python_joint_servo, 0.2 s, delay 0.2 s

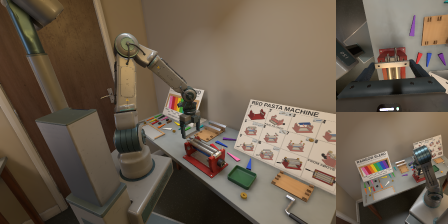R joints -26 20 -67 135 28 41 58, 338 -182 927, 0 0 -100, 87 -50 -1, 97. Torso joints 491. Base. Camera -367 -414 1371, 82 42 -38, 40 -91 -13
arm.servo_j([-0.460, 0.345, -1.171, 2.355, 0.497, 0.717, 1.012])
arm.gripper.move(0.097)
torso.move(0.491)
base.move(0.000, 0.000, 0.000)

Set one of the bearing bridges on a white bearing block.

arm.servo_j([-0.443, 0.358, -1.156, 2.355, 0.514, 0.710, 1.004])
arm.gripper.move(0.087)
